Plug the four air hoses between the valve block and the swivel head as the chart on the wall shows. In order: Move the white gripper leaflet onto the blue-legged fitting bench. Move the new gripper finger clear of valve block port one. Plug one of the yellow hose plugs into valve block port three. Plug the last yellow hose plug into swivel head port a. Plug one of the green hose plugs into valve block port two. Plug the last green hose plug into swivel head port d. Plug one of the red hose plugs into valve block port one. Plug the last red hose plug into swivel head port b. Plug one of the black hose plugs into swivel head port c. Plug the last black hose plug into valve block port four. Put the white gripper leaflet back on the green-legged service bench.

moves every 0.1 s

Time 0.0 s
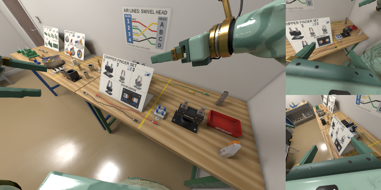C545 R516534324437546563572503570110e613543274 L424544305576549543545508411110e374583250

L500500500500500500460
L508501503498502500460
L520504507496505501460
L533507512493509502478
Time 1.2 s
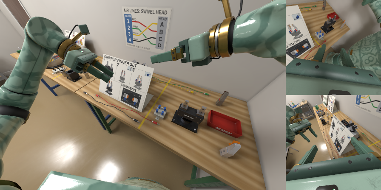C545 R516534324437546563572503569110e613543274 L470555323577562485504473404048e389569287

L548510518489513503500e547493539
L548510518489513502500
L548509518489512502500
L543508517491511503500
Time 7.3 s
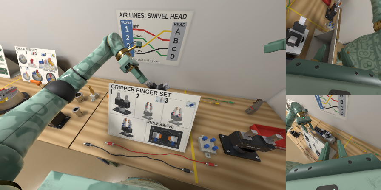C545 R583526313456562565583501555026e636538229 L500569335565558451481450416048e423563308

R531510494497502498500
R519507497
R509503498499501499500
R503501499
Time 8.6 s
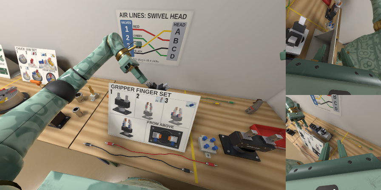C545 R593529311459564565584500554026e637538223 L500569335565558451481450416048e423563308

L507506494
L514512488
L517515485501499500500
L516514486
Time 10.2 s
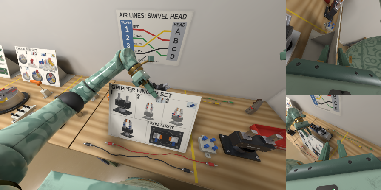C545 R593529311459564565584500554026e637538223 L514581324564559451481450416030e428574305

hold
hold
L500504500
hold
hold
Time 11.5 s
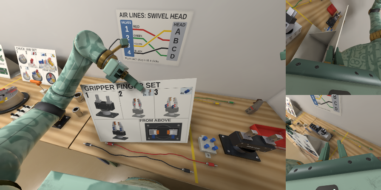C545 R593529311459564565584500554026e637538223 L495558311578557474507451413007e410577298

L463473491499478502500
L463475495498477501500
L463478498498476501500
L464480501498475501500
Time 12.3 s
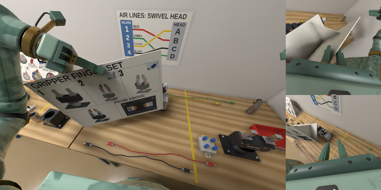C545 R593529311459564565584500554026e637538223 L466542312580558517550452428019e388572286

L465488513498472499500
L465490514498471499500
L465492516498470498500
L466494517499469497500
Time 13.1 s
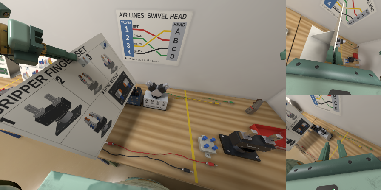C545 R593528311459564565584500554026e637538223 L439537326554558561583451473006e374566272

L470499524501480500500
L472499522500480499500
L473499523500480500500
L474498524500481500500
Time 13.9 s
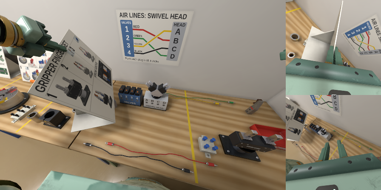C545 R593529311459564565584500554026e637538223 L419538344518558580585451517003e371559269

hold
hold
L492499511500493499500e498491500
L483499523500485499500e497482502
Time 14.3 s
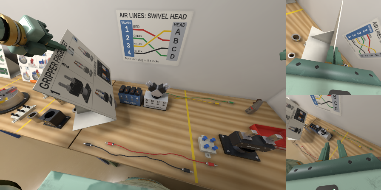C545 R593529311459564565584500554026e637538223 L417538348512558581584450523003e371557270

L479498528501481500500e500481507
L479498529500481500500e504484513
L481498529500482499500e508487517
L483498530500482499500e507481515
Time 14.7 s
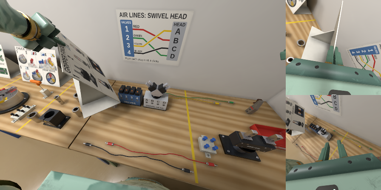C545 R593529311459564565584500553026e637538223 L408538360489558581574451546003e372550274

L485498530501482499500e505470511
L485498528501483499500e505464509
L486499529500483500500e510464513
L486498531500482500500e517464517
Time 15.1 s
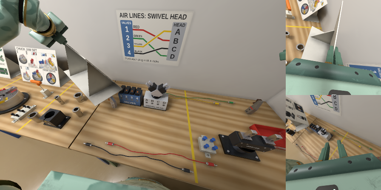C545 R593529311459564565585500553026e637538223 L401538374467558575559451564003e376537280

L486498532500482500500e523467522
L487498532500482500500e527472523
L488498532501481500500e533478527
L489500533501481500500e539483529
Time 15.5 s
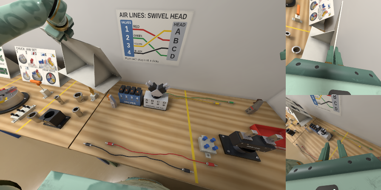C545 R593529311459564565584500553026e637538223 L394538388448558562538451578003e388525291

L491511533501482500500e543488529
L493522532501484500500e546496529
L493532529501488500500e543504526
L494539525500493500500e537513521
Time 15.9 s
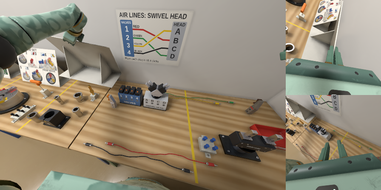C545 R593529311459565565585500553026e637538223 L390549401436559550520450584003e406523303

L496545515e521515514
L499549505e505517507
L499544499e497516502
L500539498500500500500
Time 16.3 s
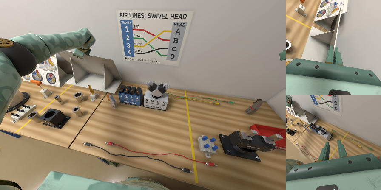C545 R593529311459565564584500554026e637538223 L390567404435558549519450585003e411530307

L501530499
L501527498
L500524498
L500518500
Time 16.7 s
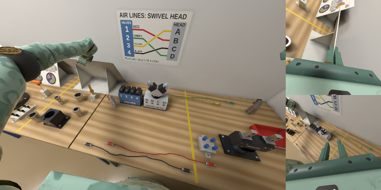C545 R593529311459564565584500554026e637538223 L390577404436559549517449584003e410535307

L500513500
hold
hold
L500507501
L500502501498501502540
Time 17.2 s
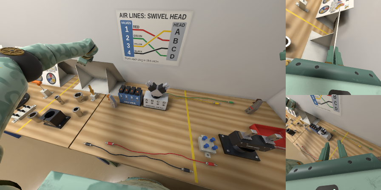C545 R593529311459564565584500554026e637538224 L389577404435558549517449584003e411536308

L500501501499501502540
L500501501499501501540
L500499499500501501511
L502497497
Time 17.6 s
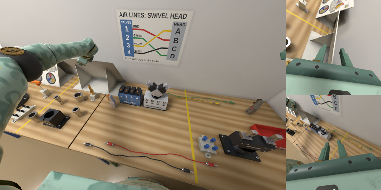C545 R593528311459564565584500554026e637538223 L390578404435558549519450585043e411535307

L508491492
L517483487500500500513
L525472481
L527465478500501500500
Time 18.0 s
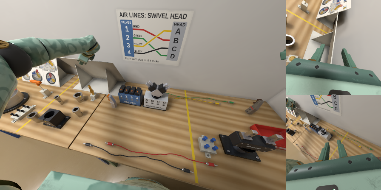C545 R593528311459564564584500554026e637538223 L395573400435558549519450584056e408529305

L521462483499508502500
L513463491498514504500
L508463496498517505500
L506461498498518505500
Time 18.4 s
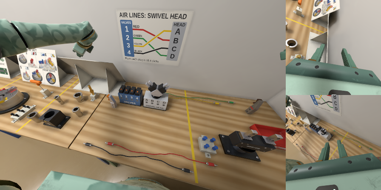C545 R593528311459564565584500554026e637538223 L404555394442556559536453580056e401519299

L505460498498518505500
L505460498498518505500
L506461497499518505500
L506463496499518505500
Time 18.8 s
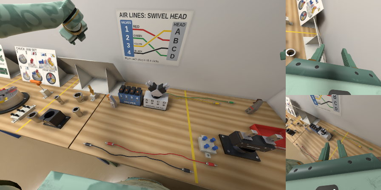C545 R593529311459564565584500554026e637538223 L406539393455553572560458568056e394514292

L507466493498518505500
L508470489498518505500
L509475485499518505500e484494482
L510479481499518505500
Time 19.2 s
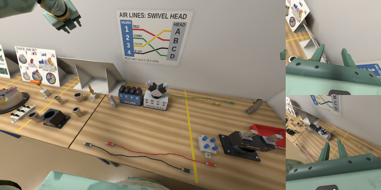C545 R593529311459564565584500554026e637538223 L410526389472552580579465550056e388511285

L511484476498518505500
L512489472498518505500
L513494469498518505500
L514498466498518505500
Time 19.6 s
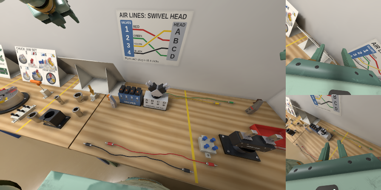C545 R593529311459564565584500554026e637538223 L415521378490553584592473527056e380513276

L514499464498518505500
L514500463498518505500
L514501463497518505500
L514501465497518505500
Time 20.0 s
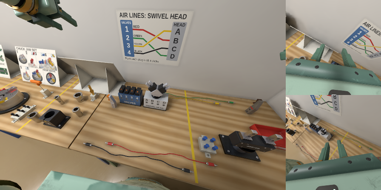C545 R593529311459564565584500554026e637538223 L422521362509554583598481502056e372518267

L513501474497518504500
L511502484497517504500
L507501493498511503500
hold
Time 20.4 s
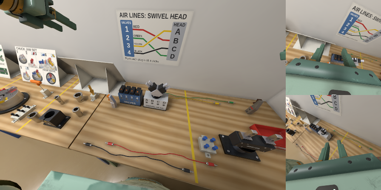C545 R593529311459564565584500554026e637538223 L426521354524558578597487480056e370521264

hold
L500500499
L501500500500501500500
L503500506499508502500
L506501514498514504500e505494507
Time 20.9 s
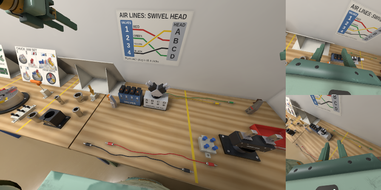C545 R593529311459564565584500554026e637538223 L427521355525558577597488478056e370521265

L506502523498517505500e510489513
L506503529498518505500
L506507528498519504500
L505513523499519504500
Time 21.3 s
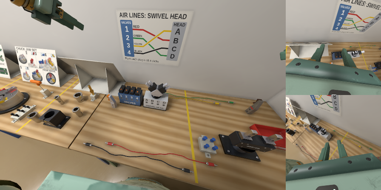C545 R593529311459564565584500553026e637538223 L430523366542563565587494451056e375516273

L504520515500518504500
L504526507500518503500
L505532500500519502500
L505536495500519502500
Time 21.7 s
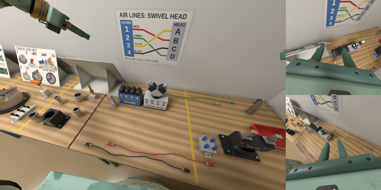C545 R593529311459564565584500554026e637538223 L432533371555566552570498429056e378520278

L505539493500519502500
L504539492500519502500
L504538492500519502500
L504538492499519503500
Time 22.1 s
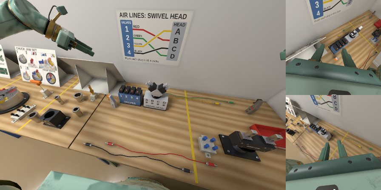C545 R593529311459564565584500554026e637538223 L434550368565568535548500412056e378527281

L504539493499519503500
L504539493500519502500e508509511
L503539492500518502500e509508513
L503538491500519503500
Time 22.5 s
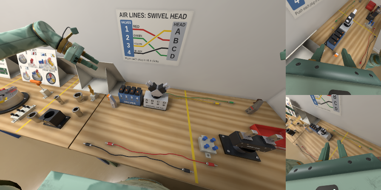C545 R593529311459564565584500554026e637538223 L435567365569571516522501402056e381531286

L503539492500519503500
L503539492500519502500
L503539492500519502500
L502539492500518503500
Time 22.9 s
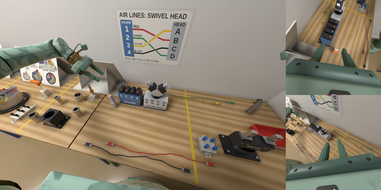C545 R593528311459564565584500554026e637538223 L436582362569573499497502400056e387536293

L502539493499518503500
L502537493500518502500
L502532494500516502500
L501525495500512502500
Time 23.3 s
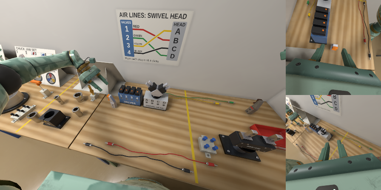C545 R593528311459565565584500553026e637538223 L437600359562576480468501405056e397543300

L500515497500507501500
L500507498500504501500
hold
hold
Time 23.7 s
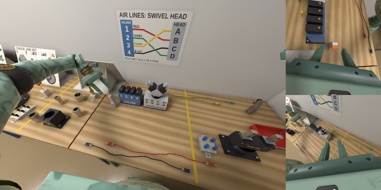C545 R593528311459564565584500554026e637538223 L438604358559576475461500408056e400545302

hold
hold
hold
L499499499
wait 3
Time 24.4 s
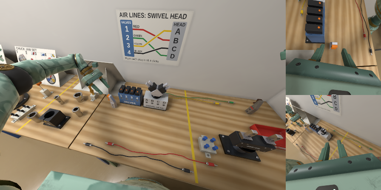C545 R593528311459564565584500554026e637538223 L437604358559577475461500408056e400545302

L504510496500495500500
L508520492500490500500
L511522491501490500500
L513520492501492500500
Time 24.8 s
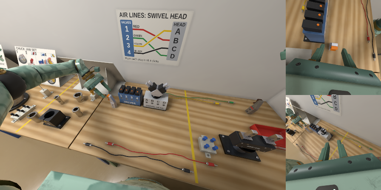C545 R593528311459564565584500554026e637538223 L440610356561577480470500405056e394547298

L515520493e497506497
L515520494
L516518495
L514517496
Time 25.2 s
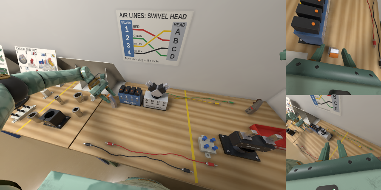C545 R593529311459564565584500554026e637538223 L447620354562577484474500403056e395551298

L509510497
hold
hold
L499500500500500499480
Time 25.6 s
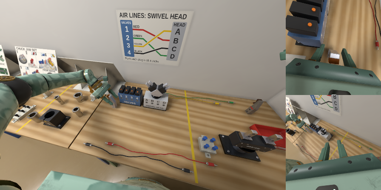C545 R593529311459564565584500554026e637538223 L449622353562577484475500403056e396552299

hold
L500500499500500500500
hold
hold
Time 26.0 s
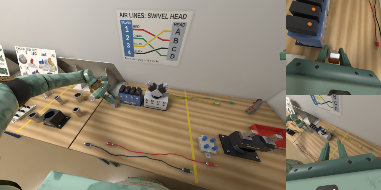C545 R593529311459564565584500554026e637538223 L449623353562576484475500403036e395553298

hold
L500499500500500500464
hold
L500500500
hold
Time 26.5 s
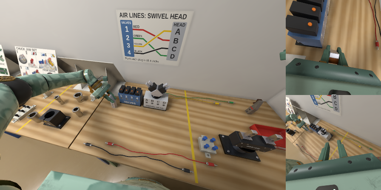C545 R593529311459564565584500554026e637538223 L449623353562576484475500403022e396553299

hold
hold
L496489504
L492481508
L487487515
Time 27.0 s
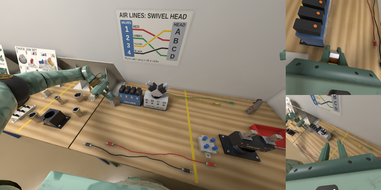C545 R593529311459564565584500554026e637538223 L447618356562576484475500403022e396551299

L484499518
L489507512
L496510505
L500511500
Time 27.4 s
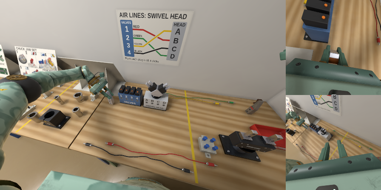C545 R593529311459565565584500554026e637538223 L443621360562576484474500403022e401553302

L500509499
L500505499
hold
hold
L500503500500500500530
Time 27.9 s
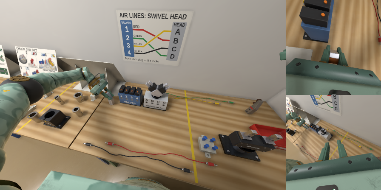C545 R593529311459564565584500554026e637538223 L443622360563576484475501403022e401555302

hold
hold
hold
L495493500
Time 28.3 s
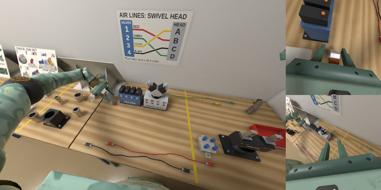C545 R593529311459564565584500554026e637538223 L443623360563576484474501403052e402555302

L487484503
L479473506
L473464507
L474461507500497501474
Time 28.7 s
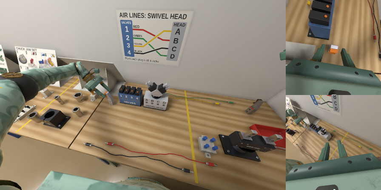C545 R593529311459564565584500554026e637538223 L437615362563576484475501403052e400550301

L481463506500492500500
L487467504500488499500
L492470503500485499500
L495472502500482499500e474483481
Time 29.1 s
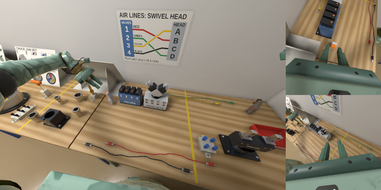C545 R593529311459564565584500554026e637538223 L429598364565576495491501400026e391543296

L497472501500481499500
L498471501501482498500
L497471501501482498500
L496472501501482498500
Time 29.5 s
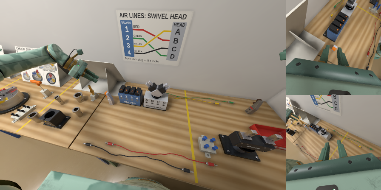C545 R593529311459564565584500554026e637538223 L428588365566574511515501401026e381537287

L495474500501482499500
L492477499500481499500
L488482497500481499500
L484487494500482498500
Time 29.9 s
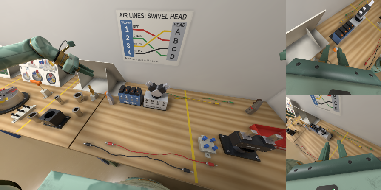C545 R593529311459564565584500554026e637538223 L424577364561573532545501411026e374535277

L481491492501482498500
L477495490501481499500
L475498488500481499500
L477499489500484498500
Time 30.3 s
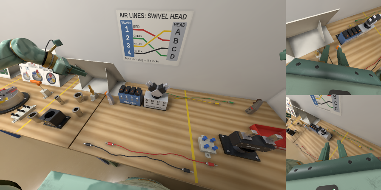C545 R593529311459564565584500554026e637538223 L415575360551571548568501426026e367537265

L481499491500487498500
L487499494501490499500
L493500497500494500500
L497500499
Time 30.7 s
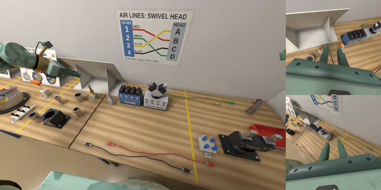C545 R593529311459564565584500554026e637538223 L409575357545570555578500437026e364539258

hold
hold
L500499499
hold
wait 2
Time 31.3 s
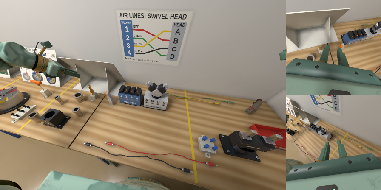C545 R593529311459564565584500554026e637538223 L408575357545570555578500438026e364539258

B500500498
B500499492
B500497483
B501495475
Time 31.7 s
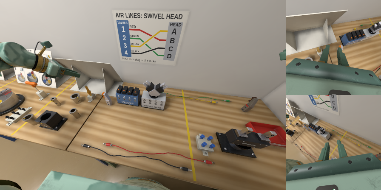C545 R593529311459565565584500554026e637538224 L408575357545570555578499438026e364539256

B501493466
B501492458
B501491450
B501490443
